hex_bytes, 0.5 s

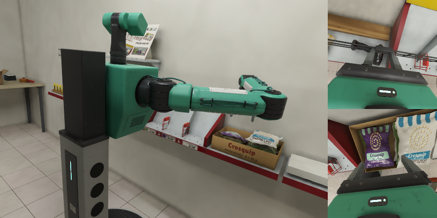R 476 314 1101, 6 100 7, 80 0 -60, 110. L -145 339 1493, 38 78 50, 81 -1 -59, 43. Base. Camera 496, 2 26 96, 100 -8 0

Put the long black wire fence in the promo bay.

80180580380080080000B7CBDD97E47EC81E804B20800800800
